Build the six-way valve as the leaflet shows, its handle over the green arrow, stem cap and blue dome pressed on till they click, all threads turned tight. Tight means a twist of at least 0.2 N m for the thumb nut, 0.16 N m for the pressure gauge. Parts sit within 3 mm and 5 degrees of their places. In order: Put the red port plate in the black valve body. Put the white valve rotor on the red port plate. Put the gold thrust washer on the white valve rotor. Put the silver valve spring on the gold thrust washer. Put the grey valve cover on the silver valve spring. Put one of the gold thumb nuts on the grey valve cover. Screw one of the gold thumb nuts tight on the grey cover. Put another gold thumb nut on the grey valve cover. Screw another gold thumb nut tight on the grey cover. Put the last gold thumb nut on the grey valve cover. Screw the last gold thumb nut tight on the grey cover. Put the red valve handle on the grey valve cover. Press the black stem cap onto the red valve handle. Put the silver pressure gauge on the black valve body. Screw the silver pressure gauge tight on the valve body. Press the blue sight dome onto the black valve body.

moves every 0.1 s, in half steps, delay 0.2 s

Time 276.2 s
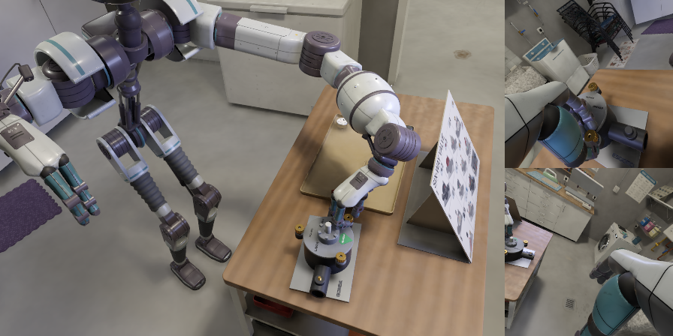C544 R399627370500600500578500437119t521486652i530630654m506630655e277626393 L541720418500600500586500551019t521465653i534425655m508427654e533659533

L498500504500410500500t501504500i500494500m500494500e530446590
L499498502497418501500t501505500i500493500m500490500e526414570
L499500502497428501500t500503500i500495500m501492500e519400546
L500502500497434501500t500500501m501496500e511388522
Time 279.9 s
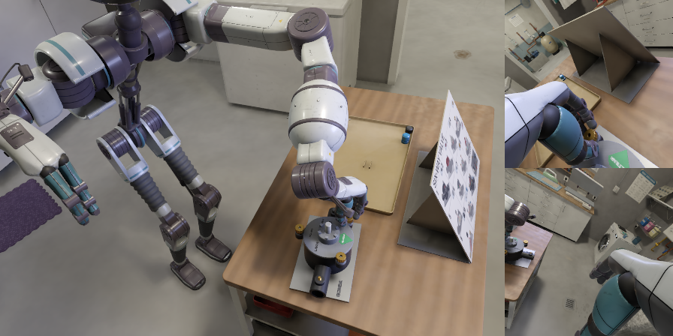C544 R399627370500600500578500437119t521486652i530630654m506630655e277627393 L541720418500600500428500431020t522463654i534423655m509423655e525630507

L500500500499600502500t500484496i499503498m499503497
L499500502497602501500i499505498m499505498e537468589
L501500503497604501500i499506498
L502500501497604501500m500506498e532478598
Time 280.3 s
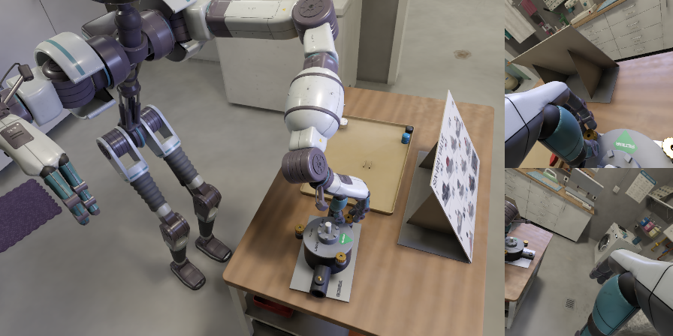C544 R399627370500600500578500437119t521486652i530630654m506630655e277626393 L541720418500600501402500479018t522462653i534424655m509425654e530623518

L502500501496604503500
L502498501496602503500e523490586
L502500501496592503500
L500500500496580503500e507478547
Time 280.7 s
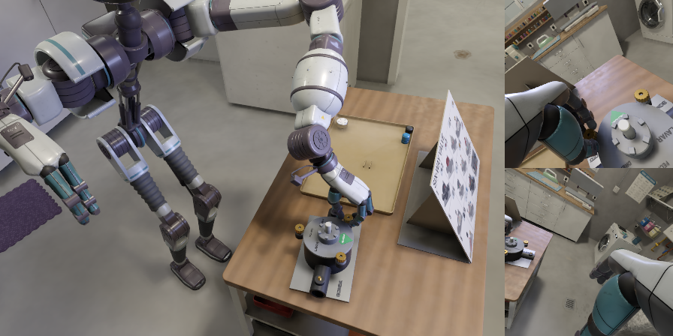C544 R399626370500600500578500437119t521486652i530630654m506630655e277626393 L541720418500600501413500550017t522461653i534424654m508425654e536619536

L500500500498570504500e500470525
L500500500498560504500
L500498500498550504500
L500500500499546502500e502504505
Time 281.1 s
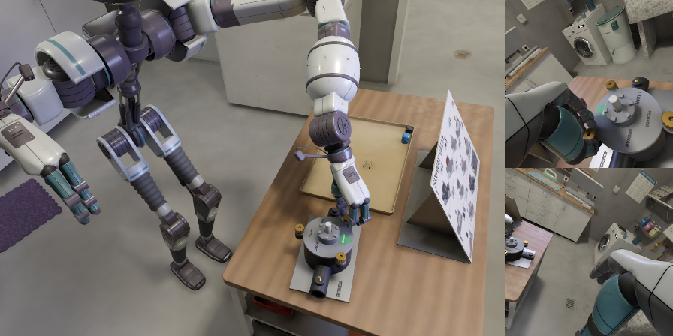C544 R399627370500600500578500437119t521486652i530630654m506630655e277626393 L541720419501600501451500587016t522461653i534424654m508425654e538615545

L499498497499544502500
L499498497499546502500e513568523
L499498497497548501500e516604533
L498498499499550502500e511616526
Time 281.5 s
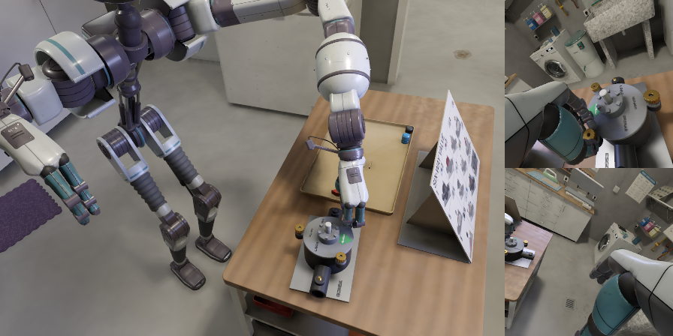C544 R399627370500600500578500437119t521486652i530630654m506630655e277626393 L541720419500600501489499599017t522461653i534424654m508425654e538615547

L498498499499550502500e502608513
L499498497500558500500e494612495
L497496496500570500500e484618469
L499498497500580500500e475610444
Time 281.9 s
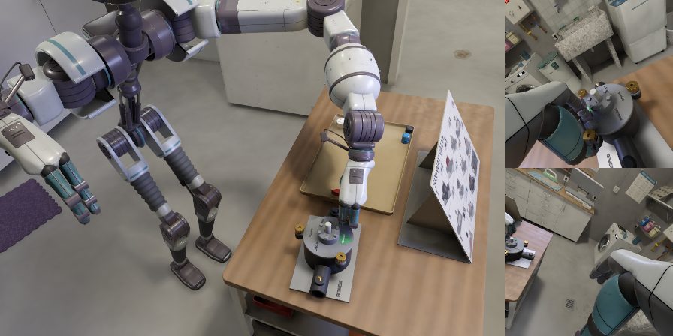C544 R399626370500600500578500437119t521486652i530630654m506630655e277627393 L541720419500600500523500597017t521462653i534425654m508425654e540636552

L499498497502590501500
L498498499502592501500
L496498498502564501500
hold
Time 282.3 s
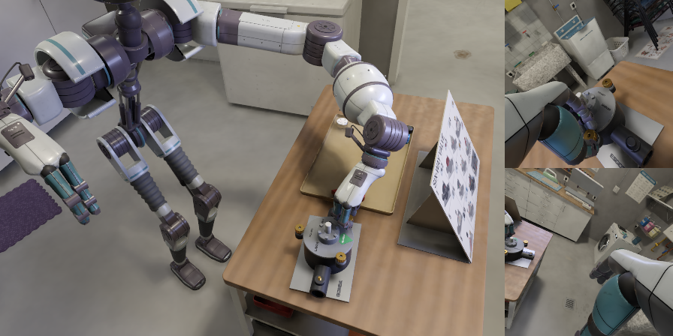C544 R399626370500600500578500437119t521486652i530630654m506630655e277626393 L541720419500600499570500571016t522462653i534425654m508425654e536657542

hold
hold
hold
hold
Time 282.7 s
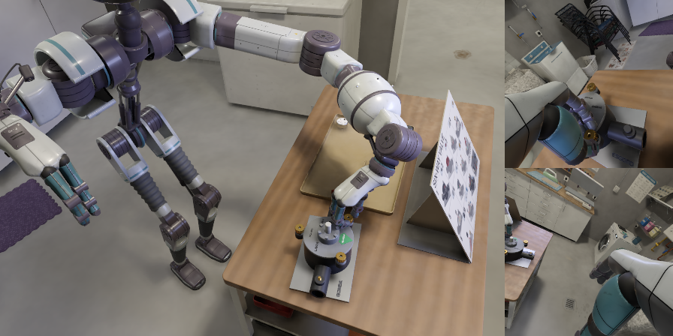C544 R399627370500600500578500437119t521486652i530630654m506630655e277626393 L541720418499600499587501549017t522462654i534425654m508426654e533658533

Lt499489497i499504499m500503498
L497498501501496498500t500496499i500501500m500501500
L498498499501486498500t500501500i500499500m500499500
L498498499503474499500
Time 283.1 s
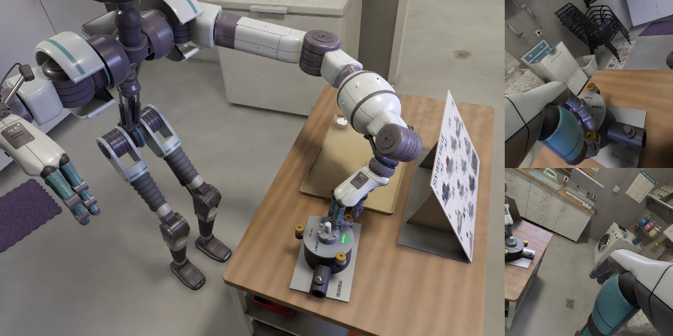C544 R399627370500600500578500437119t521486652i530630654m506630655e277626393 L541720418499600499587501549017t522462654i534425654m508426654e533658533

L498498499503444499500i500499500m500499500
L498500499500416500500t500500499i500499500m500498500e529466587
L498500504498412499500t501501499i500497500m500497500e532428586
L498496504497424501500t501503499i500494500m500493500e525404560
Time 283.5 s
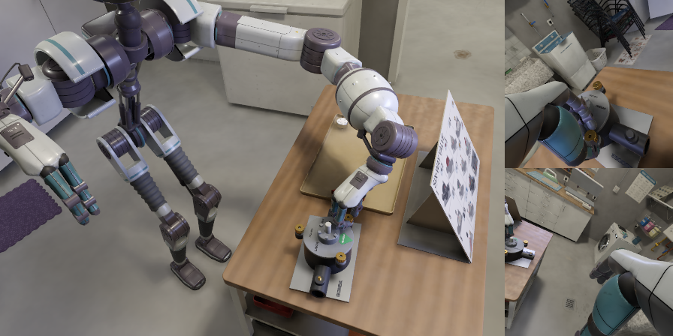C544 R399627370500600500578500437119t521486652i530630654m506630655e277626393 L541720418500600500580500560020t522465654i534424654m509425654e535658538

L498498504497432501500e515394535
L499502502498436499500t500501500e507380513
L502500501498444499500t499500500e500390500
L501500503500450500500
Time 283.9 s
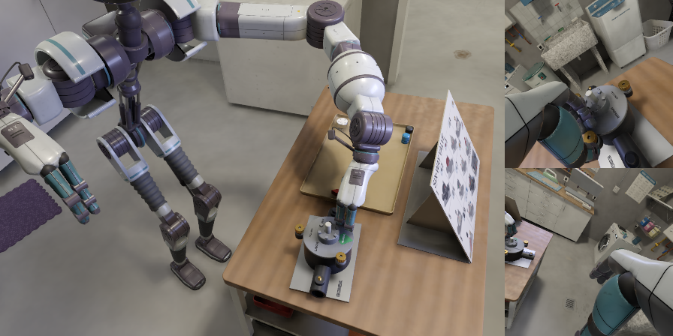C544 R399626371500600500578500437119t521486652i530630654m506630655e277626393 L541720418500600501535499594027t522467653i534419654m509420654e540640551

L503502504500452500500t499499500e490416481
L502498501499452497500
L500498500501452498500
L499502502501448498500
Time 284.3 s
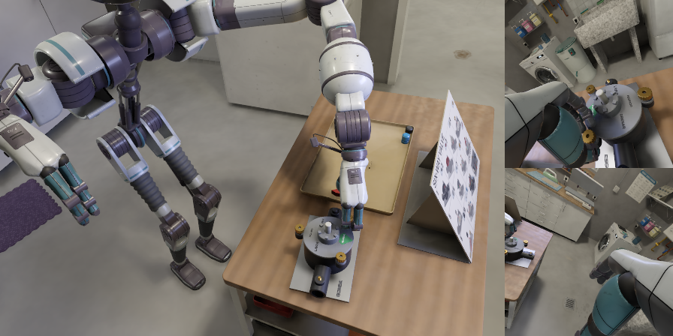C544 R399627370500600500578500437119t521486652i530630654m506630655e277626393 L541720418499600501491499600030t521468653i534418654m509417654e539621549

L502500501501446498500
L503498499499446497500e498508486
L501498498501436498500
L501500498501418498500e490510450
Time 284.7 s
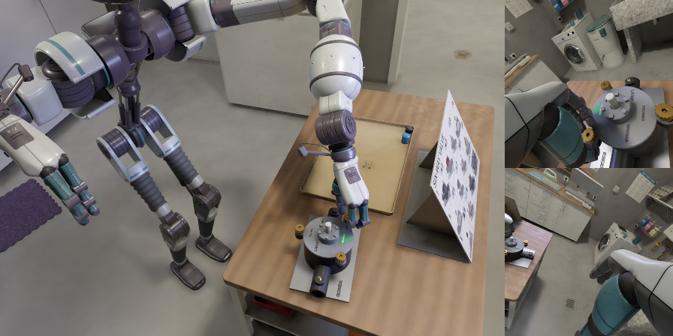C544 R399627370500600500578500437119t521486652i530630654m506630655e277626393 L541720419499600500457499590029t521467653i534418654m509417654e538616546

L499500497501402498500e483508428
L499500497502392496500e476510408
L498500499504388497500e470516398
L498500499504386497500e462518392
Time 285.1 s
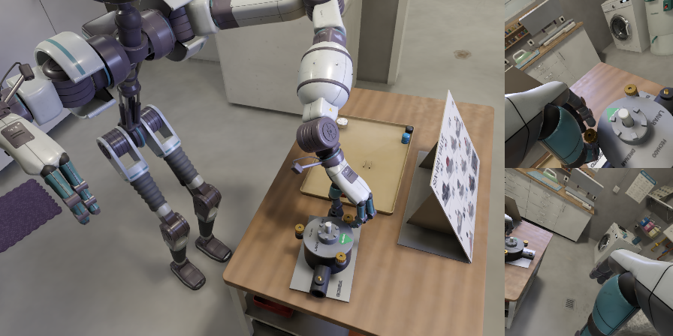C544 R399626370500600500578500437119t521486652i530630654m506630655e277626393 L541720418498600499416499554029t521467653i534418654m509417654e536618538

L500500500505386498500
L501500498505386498500e456540398
L498502499507396499500
L496500498505424498500
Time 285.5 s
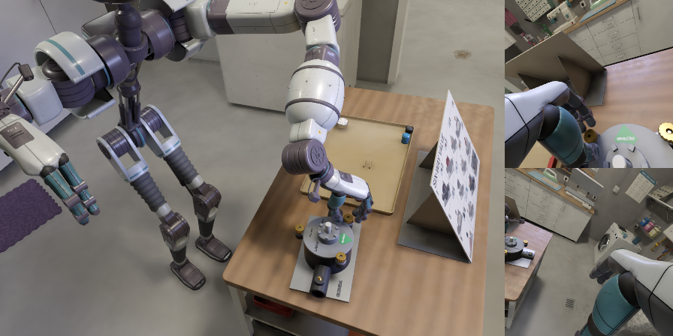C544 R399626370500600500578500437119t521486652i530630654m506630655e277626393 L541720418499600497403499477029t521467653i534418654m509417654e530622519

L497498501504454500500e479518462
hold
L499500502502494501500
hold
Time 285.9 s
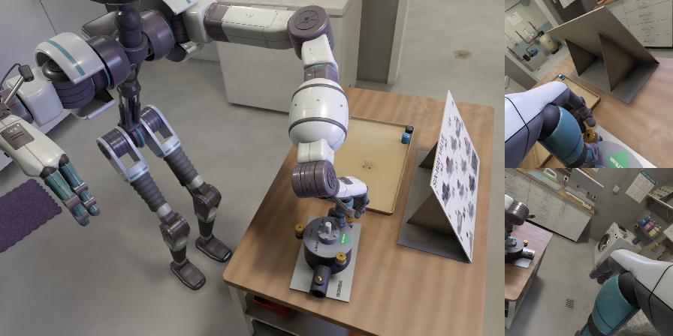C544 R399627370500600500578500437119t521486652i530630654m506630655e277627393 L541720418500600499430499429029t521467653i534417654m509417654e525629507

hold
hold
L500500500500502500500m501501500
L500498500500504500500t500496500i500503500m501504500
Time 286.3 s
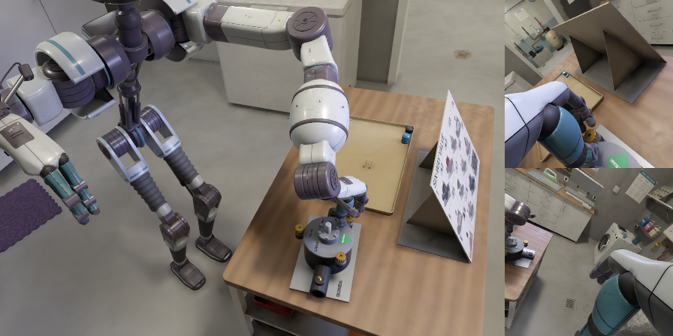C544 R399626370500600500578500437119t521486652i530630654m506630655e277627393 L541720418500600500432500427029t521467653i534417654m509417654e524629506

L500498500500506500500i500504500m500505500
L500500500500510500500t500496500m500505500
L500502500500516500500t500496500i500504500m500505500
L500500500500528500500t500501500i500504500m500505500
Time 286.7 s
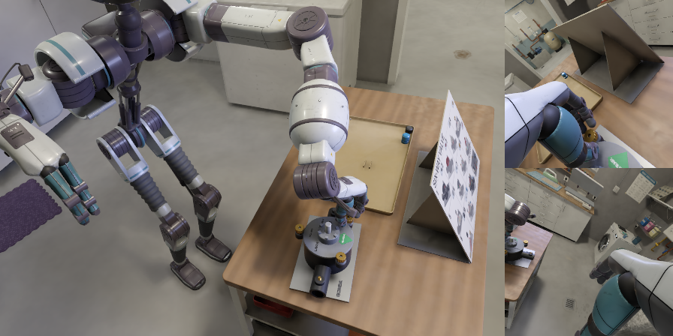C544 R399627370500600500578500437119t521486652i530630654m506630655e277627393 L541720418500600500430500428024t521464653i534420654m509421655e524629506

L501500503500552500500i500504500m500501500e518474534
L501500503500574500500t500499500i500499500m500501499
L500500500498586499500t500493499i499501500m500502499e530462568
L500500500497588501500t501488498i499503499m500505498
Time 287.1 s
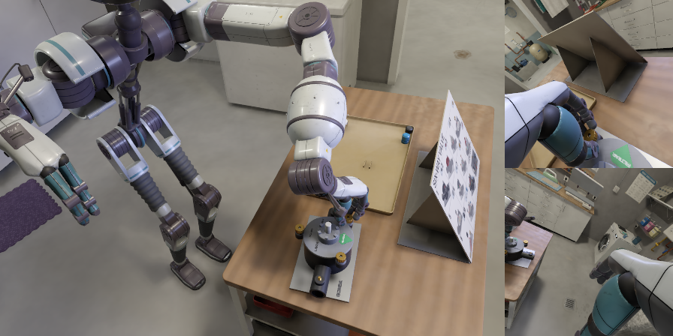C544 R399627370500600500578500437119t521486652i530630654m506630655e277627393 L541720418500600500420500440020t522464653i534423655m509424655e526626510

L500498500499590502500t501487496i499506498m499507497e532472582
L501500503499584502500t500488497
L500498500497554501500t500488496i499506498m499508497
Lt499488497
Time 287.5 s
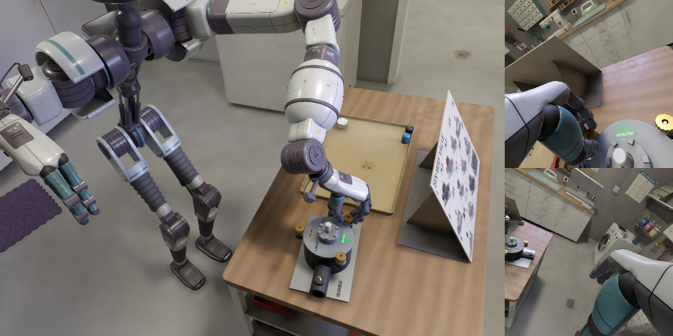C544 R399627370500600500578500437119t521486652i530630654m506630655e277626393 L541720418500600501400500496017t522462653i533423655m509425654e532620523

L500498500m500507498
Lt498492498i500504499m500505499
L500498500500506500500t499490497i500505499m500506498
L500500500500532500500t499483495i499508498m500509496e508490529
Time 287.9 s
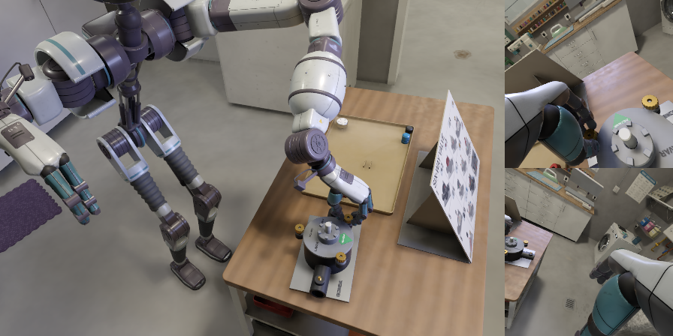C544 R399627370500600500578500437119t521486652i530630654m506630655e277626393 L541720418500600500404500527016t523461653i533424654m508426654e534619530

L500500500499560502500t500480494i498510497m500510495
L500498500499576502500m500511495e517492563
L499500502499580502500t501477493i498510497m499512495e515492562
L499498502497580501500t501474491i498512496m499513494
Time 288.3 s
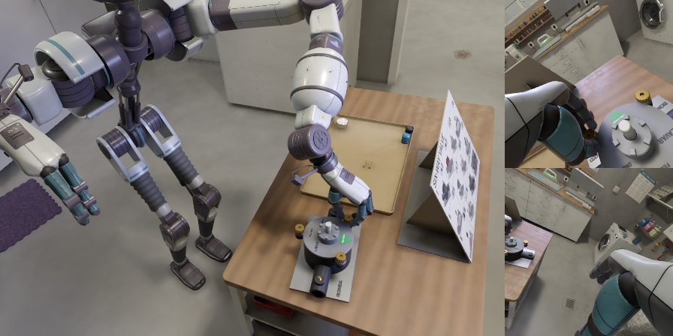C544 R399627370500600500578500437119t521486652i530630654m506630655e277626393 L541720418500600501412500547016t522461653i534425654m509426654e536618535

L497498501498578504500t501472490i498514495m499514494e506484539
L498500499498568504500e498470512
L498500499499556502500t499473490
L498498499499548502500
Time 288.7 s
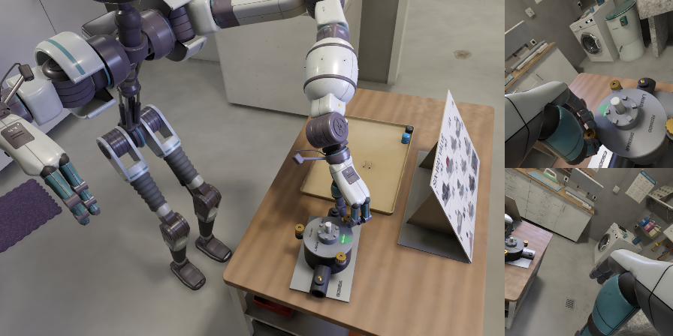C544 R399627370500600500578500437119t521486652i530630654m506630655e277626393 L541720419501600501444500583015t523460653i533424655m509426654e538616545

L498498499499536502500e501500503
hold
L496498498499506502500t495473490
hold
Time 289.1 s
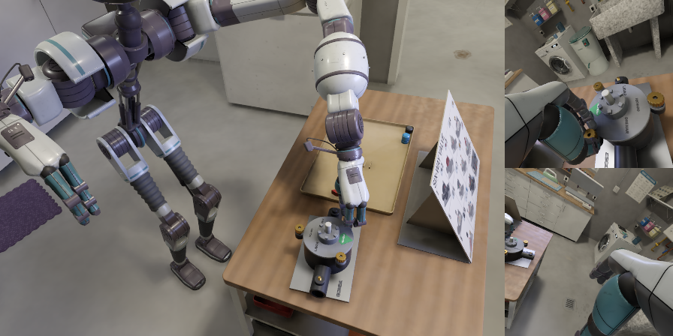C544 R399627370500600500578500437119t521486652i530630654m506630655e277626393 L541720419501600501482500598014t526460653i534424654m508428654e537612545

hold
hold
L496498498500518500500e508532515
L496498498500536500500t493473489e515570528
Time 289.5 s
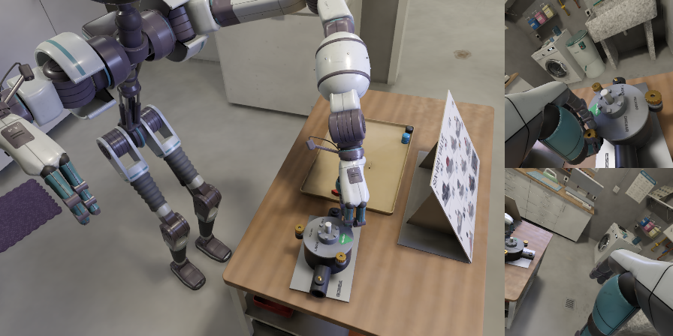C544 R399627370500600500578500437119t521486652i530630654m506630655e277627393 L542720419500600500484500599014t526460653i534424654m508428654e537613546

L496498498500548500500e516598531
L496498500499554502500
L496498500499548502500
L494498499499528502500t497473490m500509495
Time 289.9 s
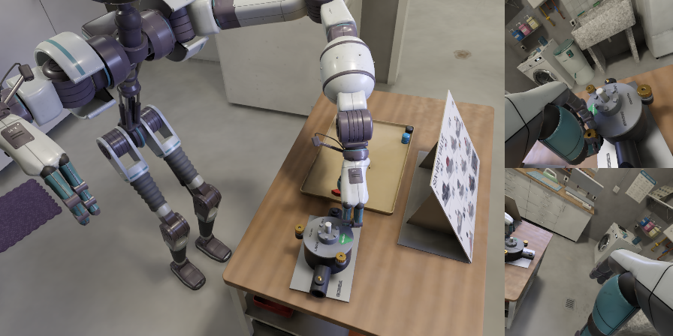C544 R399627370500600500578500437119t521486652i530630654m506630655e277626393 L542720418501600500504499600014t526461653i534424654m508428654e539624550

hold
hold
hold
L492496498t498485496i499509498m500505498
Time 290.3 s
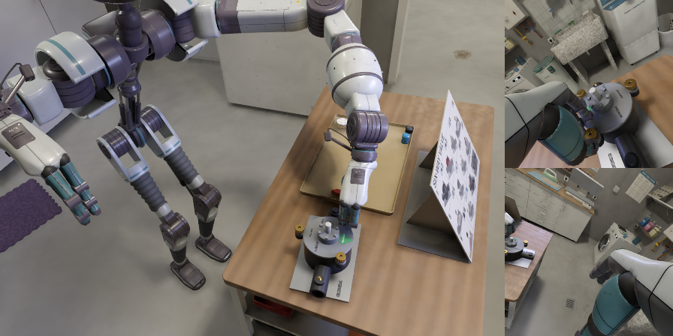C544 R399627370500600500578500437119t521486652i530630654m506630655e277626393 L542720418501600500525500597013t522460653i534423655m508430653e540633551

Lt500499500i500501500m500501500
L491494500t500501500i500499500m500499500
L493492501
L493482501502502501500t499500499i500499499m500499499
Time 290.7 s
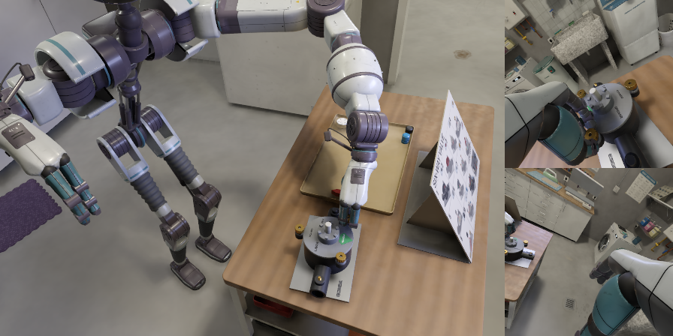C544 R399627370500600500578500437119t521486652i530630654m506630655e277626393 L542720418500600500525500597016t522462653i534423655m508429654e540633551

L493470501i500498499m500499499
L497462501t500503499i500495500m500497499
L500466500t500507500i500492500m501488500
L500482500i500494501m501489501
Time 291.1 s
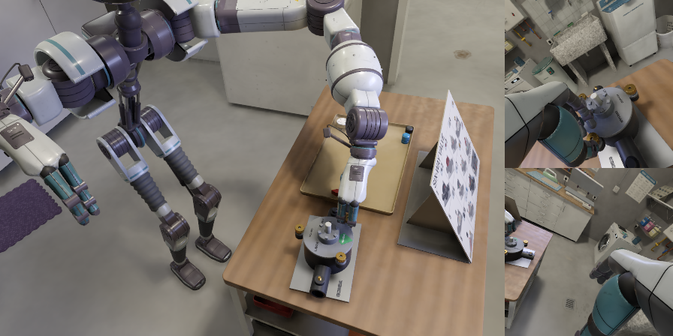C544 R399627370500600500578500437119t521486652i530630654m506630655e277626393 L541716418500600500526500597018t522462652i534421654m508427653e540632551

L500496500t500504501i500497500m501492501
hold
hold
hold
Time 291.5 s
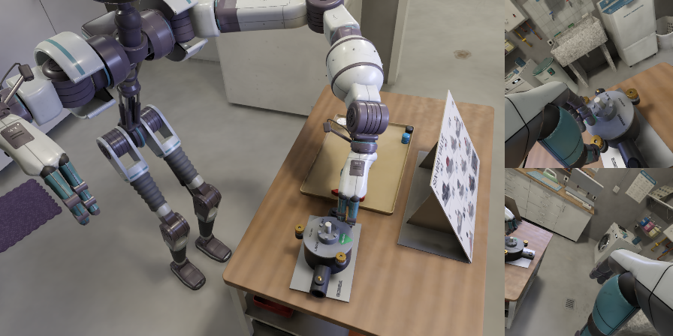C544 R399627370500600500578500437119t521486652i530630654m506630655e277626393 L541712418500600500526500597034t522469653i534414655m509416654e540630552

Lt500504501i499494502m499504498
Lt499518502i496479503m498519484
Lt500529501i495467501m498529462
Lt500538498i491469498m500523449
Li493476496m501511458
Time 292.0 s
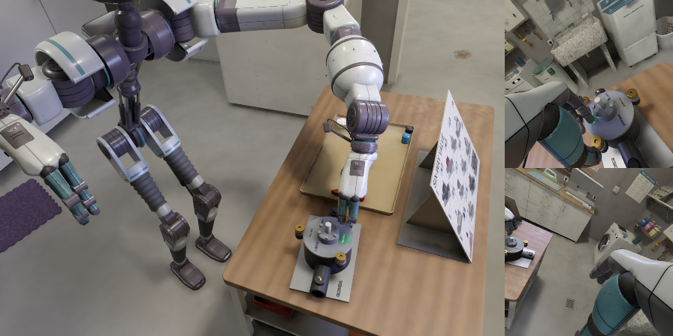C544 R399627370500600500578500437119t521486652i530630654m506630655e277626393 L541712418500600500525500597045t521480655i532401657m507428644e540631551

Lt500516497i493488497m501503480
Li496494498m501501493
Lm500500496
L501500503t500495501i499502500
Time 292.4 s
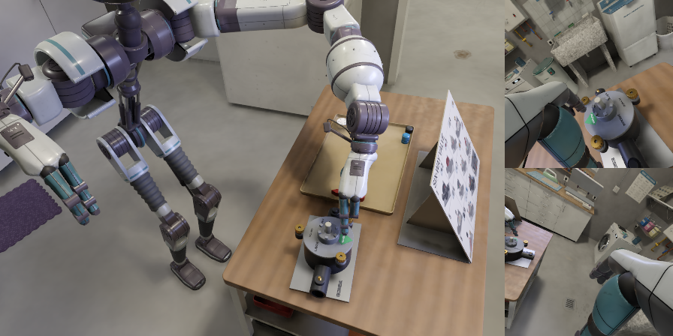C544 R399627370500600500578500437119t521486652i530630654m506630655e277626393 L541712418500600500525500597083t521512652i523371653m508446596e540631551

L502502505500492500500t500492501i500505501
L505502512500482500500t500489501i500508502e502478514
L509504521500466500500t500489500i500509501e501456521
L513506527500454500500t500489500i500511501e499440524
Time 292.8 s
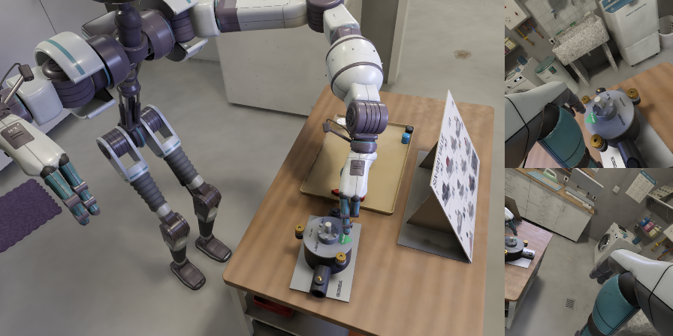C544 R399627370500600500578500437119t521486652i530630654m506630655e277626393 L541713419500600500524500597078t521508653i521374654m508446593e540630552

L513508532498448499500t500489500i500511500e498446526
L512512533500448500500t500489500i500510500e500476530
L513510532500446500500t500489500i500510500e504508536
L516514533503442499500t500489500i500511500e505522530
